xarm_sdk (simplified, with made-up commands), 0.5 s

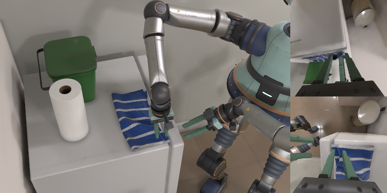R 429 -246 45, -5 4 -100, 79 -61 -6, 24. L 360 -180 50, 51 -59 -62, 75 66 -1, 40. Camera 1081 198 1113, -53 -42 -74, -64 77 1
right.set_servo_cartesian([429.4, -246.2, 44.6, -176.4, 0.0, 52.4])
right.set_gripper_position(256)
left.set_servo_cartesian([360.4, -180.5, 50.0, -179.3, 51.7, 131.7])
left.set_gripper_position(425)

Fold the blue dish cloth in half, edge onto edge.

right.set_servo_cartesian([427.5, -245.4, 43.6, -175.9, -0.1, 55.4])
left.set_servo_cartesian([360.1, -185.0, 49.9, -179.3, 51.8, 131.6])
